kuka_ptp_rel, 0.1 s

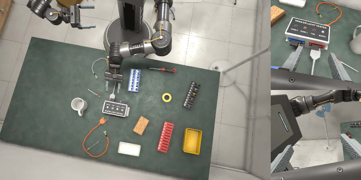R joints 53 36 -33 125 -56 36 -104, 361 -54 1075, -40 91 -11, 91 41 0, 110. L joints 95 20 -103 94 -69 -46 -12, 699 166 902, 76 11 -64, 14 -99 -1, 60. Torso joints 646. Base. Camera 832 354 1944, -17 -5 -98, -32 95 0

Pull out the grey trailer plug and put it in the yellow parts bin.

R: PTP_REL {A1 -0.05, A2 0.07, A3 0.03, A4 -0.01, A5 0.02, A6 0.08, A7 -0.04}
L: PTP_REL {A1 -0.72, A2 -0.55, A3 -0.24, A4 -1.32, A5 1.29, A6 -0.22, A7 -1.16}
